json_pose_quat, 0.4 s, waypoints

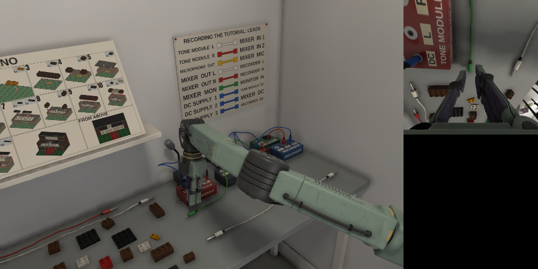R 871 73 69, -6 18 -98, -99 10 8, 20. Base. Camera 226 595 706, 66 -61 -43, -70 -71 -8
{"arm": {"position": [0.871, 0.073, 0.069], "rotation": [0.040, -0.664, 0.742, 0.087], "gripper": 0.020}, "base": [0.000, 0.000, 0.000]}

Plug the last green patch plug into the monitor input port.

{"arm": {"position": [0.868, 0.072, 0.024], "rotation": [0.050, -0.658, 0.746, 0.082]}}
